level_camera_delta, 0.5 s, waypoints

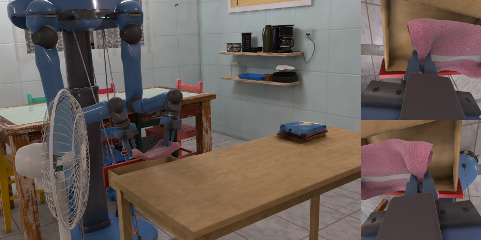R -235 511 1658, 23 97 12, -80 26 -55, 13. L -81 511 1765, -19 97 -17, -79 -25 -55, 12. Base. Camera 1348, -1 22 98, 100 4 0

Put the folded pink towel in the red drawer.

R497599507496499511494 L494599506509501493494 B500500500
